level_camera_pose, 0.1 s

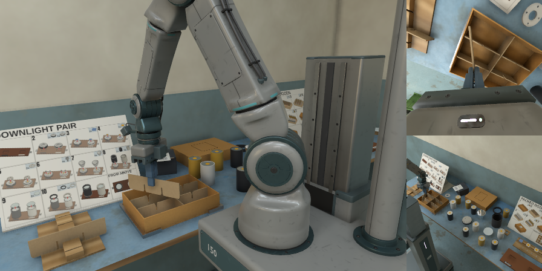R -159 349 764, 0 100 -1, 43 1 90, 2. Base. Camera 469, -1 27 96, 100 3 0
R460587441500600499543501590002 B500500500

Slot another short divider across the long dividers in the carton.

R468588448500600499559501581000
